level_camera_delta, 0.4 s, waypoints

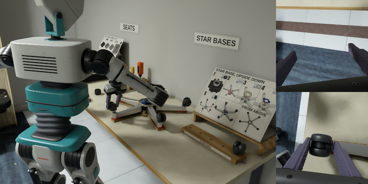R -153 588 1309, -18 94 29, 84 0 55, 56. L -565 522 1473, 6 92 39, 75 22 -62, 128. Base. Camera 692, 0 35 94, 100 -1 0

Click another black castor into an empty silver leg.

R501526500500500500491 L500500500 B500500500
